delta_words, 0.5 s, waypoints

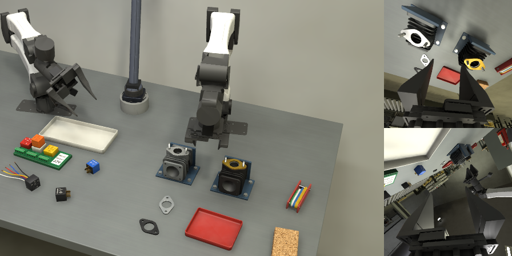R -312 920 1316, 71 29 -64, 70 -41 59, 75. L 63 907 1121, -6 99 -9, 99 5 -13, 62. Camera 1049, 1 61 80, 100 -2 0

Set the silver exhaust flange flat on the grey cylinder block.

L left 113 down 100 near 97 tipnear 1 ccw 5 tipright 1 open 1
